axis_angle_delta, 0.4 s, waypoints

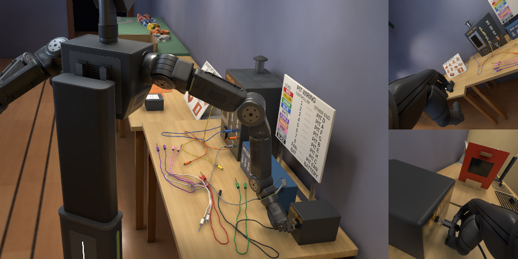R 128 -680 34, 24 -37 -90, -85 -52 -1, 2, tips 14 29 90, 16 48 91, 6 38 52, -8 36 47, -18 35 42. L 299 400 345, 31 -14 -94, -85 40 -34, 13, tips 14 -21 90, 14 -57 92, 5 -36 62, -8 -34 55, -18 -33 50. Base. Camera -1174 -758 994, 86 30 -42, 36 -93 5

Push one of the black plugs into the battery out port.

right position: 0.4 -0.1 -0.1; rotation: 0.56 -0.83 0.03 19.6; gripper: 0.0; thumb: 0.3 1.5 -0.7; index: 0.3 -1.5 -0.9; middle: 0.0 0.0 0.0; ring: 0.0 0.0 0.0; little: 0.0 0.0 0.0
left position: 0.0 -0.1 0.0; rotation: 0.14 0.99 -0.01 0.1; gripper: 1.3; thumb: 0.0 0.0 0.0; index: 0.0 0.0 0.0; middle: 0.0 0.0 0.0; ring: 0.0 0.0 0.0; little: 0.0 0.0 0.0
base: 0.0 0.0 0.0
